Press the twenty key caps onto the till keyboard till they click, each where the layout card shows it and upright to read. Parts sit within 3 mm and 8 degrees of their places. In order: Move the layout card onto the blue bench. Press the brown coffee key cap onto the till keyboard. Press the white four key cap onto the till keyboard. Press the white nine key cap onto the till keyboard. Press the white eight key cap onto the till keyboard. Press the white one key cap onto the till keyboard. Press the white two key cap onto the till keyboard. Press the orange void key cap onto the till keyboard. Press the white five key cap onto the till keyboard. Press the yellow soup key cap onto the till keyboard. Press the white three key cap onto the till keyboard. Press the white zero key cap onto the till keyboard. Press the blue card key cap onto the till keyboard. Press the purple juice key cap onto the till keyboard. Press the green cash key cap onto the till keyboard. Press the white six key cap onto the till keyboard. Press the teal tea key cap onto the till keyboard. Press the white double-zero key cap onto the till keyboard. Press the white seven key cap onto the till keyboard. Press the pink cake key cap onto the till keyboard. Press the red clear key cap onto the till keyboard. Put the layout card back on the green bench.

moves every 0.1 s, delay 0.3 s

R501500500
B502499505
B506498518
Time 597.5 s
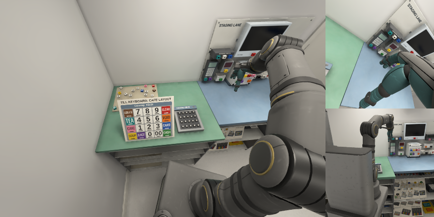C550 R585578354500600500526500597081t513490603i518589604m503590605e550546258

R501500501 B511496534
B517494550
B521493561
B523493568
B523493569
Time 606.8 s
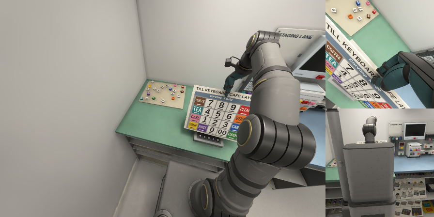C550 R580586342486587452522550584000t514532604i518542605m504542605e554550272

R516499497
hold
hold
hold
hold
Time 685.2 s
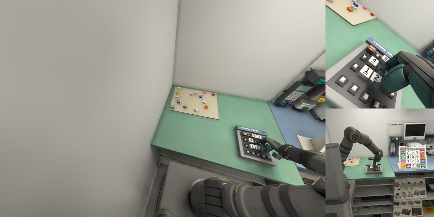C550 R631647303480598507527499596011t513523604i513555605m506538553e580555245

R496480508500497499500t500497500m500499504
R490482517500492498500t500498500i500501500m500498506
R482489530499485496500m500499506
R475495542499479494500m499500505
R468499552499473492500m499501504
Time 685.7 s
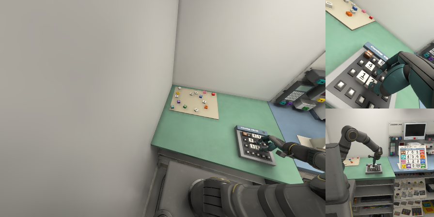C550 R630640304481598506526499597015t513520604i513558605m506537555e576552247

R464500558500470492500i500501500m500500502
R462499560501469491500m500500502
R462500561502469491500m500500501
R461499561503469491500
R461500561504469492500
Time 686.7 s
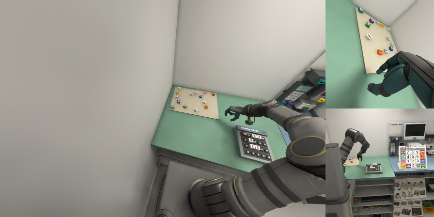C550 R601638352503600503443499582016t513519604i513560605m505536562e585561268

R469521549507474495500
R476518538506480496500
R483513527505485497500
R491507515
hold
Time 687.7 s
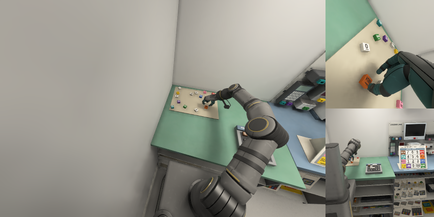C550 R582647382508598519409500541016t513519604i513560605m505536562e586581292

R501499500
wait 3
R502504498500499500500t500497500i500503500
R503507497
R503510497i500502500
R502510498
R501510499
R500509499
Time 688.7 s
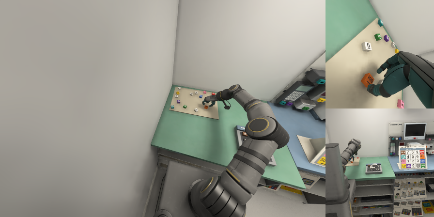C550 R582649381508598519408500540020t513517604i513562605m505536562e587582291

R500506500
hold
hold
hold
Rt500503500i500498500
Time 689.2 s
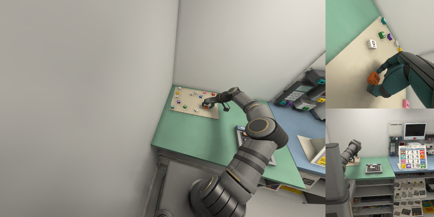C550 R583653381508598519408500540020t513516604i513562605m505536562e587584292

R500500500t500508500i500493500
Rt499512500i500489500
Rt499510500i500489500
R500496500t500506499i501494499m500500499
R501491500t502517493i503483493m500500498
R501484500t504528487i505473486m500500497
R501479498t504530486i505472486
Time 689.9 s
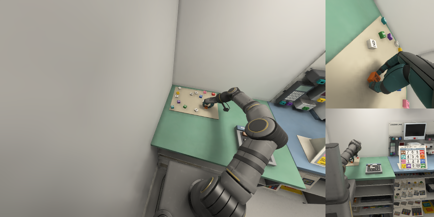C550 R583653381508598519408500540009t512524605i513555606m505536562e587584292

R506474493500504500500t504531486i505471486m500500497
R513472485500508500500
R523474473500515500500i505471485m500500497
R531479463500521501500
R539487454500526501500
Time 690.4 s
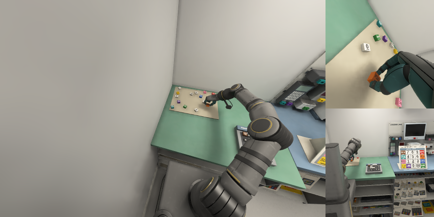C551 R585644379509598519410500544007t513526604i513554605m505537558e587578288

R543494448499529501500m500500498
R546499445499531500500
R547500445499532500500
R547500445499531500500m500501498
R547500445499531500500
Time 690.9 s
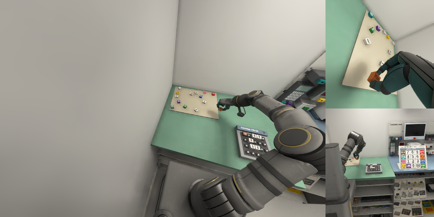C550 R601638359515598514434499575007t513526604i513554605m505537555e586562268

R547500445499531500500
R548500445500532500500
R548500445500532500500
R547500446500531500500
R544501449499529500500
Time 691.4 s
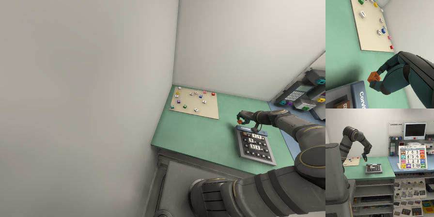C550 R625638331520598504482499598007t513526604i513554605m505538553e578554255

R540502454499526500500
R531505464499521500500
R522507475499515499500
R512510486
R505510495500504500500
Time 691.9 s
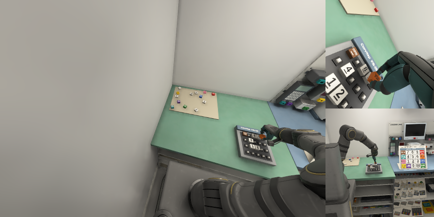C550 R642639312520598496520500598007t513526604i513554605m505538553e575552250

R502507499500501500500
hold
hold
Rt505530485
hold
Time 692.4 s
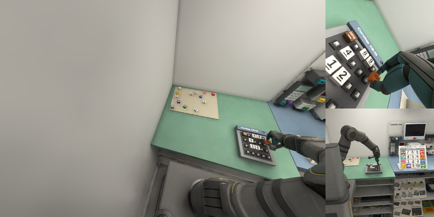C550 R645642308520598494527500596007t513526604i513554605m505538553e576553249

hold
hold
R500501501
hold
hold
hold
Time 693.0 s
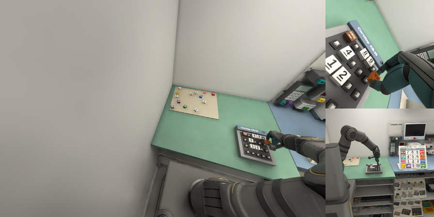C550 R645642308520598494527500596007t514526604i513554605m505538553e576553249

R500504500502500499500
R499508500503501498500
R499510500
R500510500
R500510500
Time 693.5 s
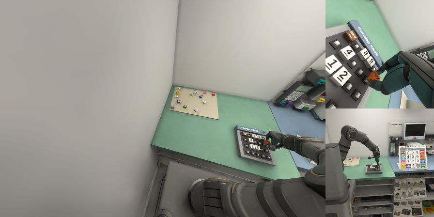C550 R645644308521598496527498596007t514526604i513554605m505538553e577553248

R500510501
R500509501
R500510501
R500510501
hold
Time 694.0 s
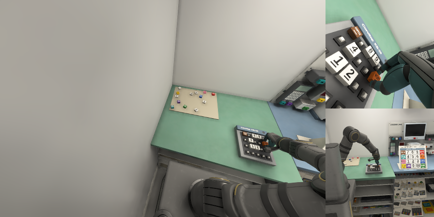C550 R645647308522598497528497596007t513526604i513554605m505538553e580554247

R501508501
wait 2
R501504501t502516495i503484495
R501500501t500501500i500500501
R501499501t500499500i500501500
R501499501t500499500i499501500
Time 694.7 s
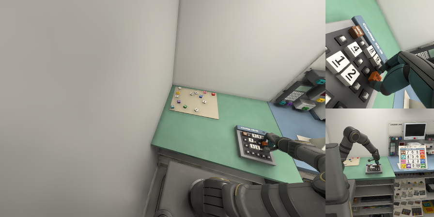C550 R645648308522598497528497596008t513525604i513553605m505538553e581555247

R501495500t500499499i500502499
R500490500t500498500i500502500
R500484500i500502500
R499480502t500498500m500500501
R495480508t500498500m500499504
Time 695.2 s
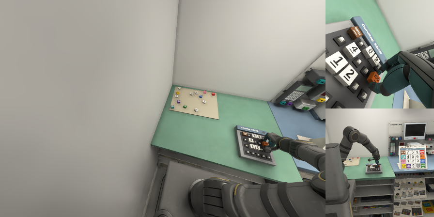C550 R645646308522598497528497596012t513522604i513556605m505538553e579554247

R490483516500501501500i500501500m500499506
R481489528501503502500t500499501m500499506
R473495539501504503500i500501500m500500505
R466499549501505504500m500500502
R462500555501506504500m500500502
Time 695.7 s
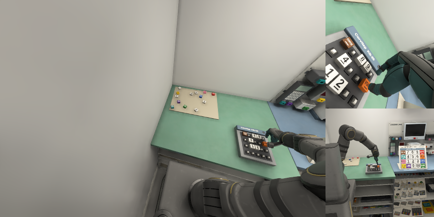C550 R640638315520598497530497595015t513519604i513558605m505536559e573551251

R460499558501506504500
R459499559501506504500
R459499559501506504500
R459500559501506504500
R458499559502506504500
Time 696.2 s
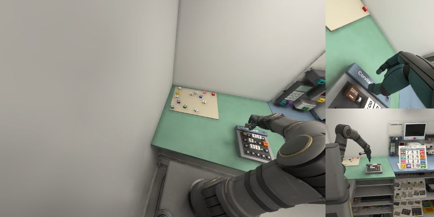C550 R625638336514599496537498593016t513519605i513559605m505536562e567550263

R458500559502506504500
R458500558502506504500
R459501558502506504500
R459507558502506504500
R459514557502506504500
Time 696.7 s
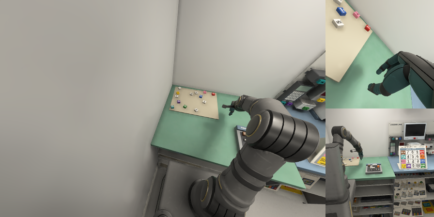C550 R607638362508600497546499589016t513519605i513559605m505536562e560554279

R462520554502506504500
R466521548502505503500
R473518538502504503500
R480513527
R490507514
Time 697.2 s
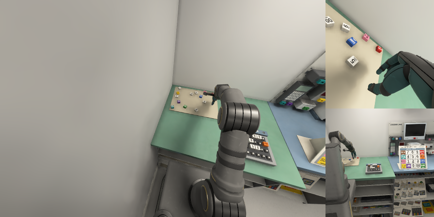C551 R589644387502600498554500584016t513519605i513559605m505536562e552566296

hold
R500500501
hold
hold
hold
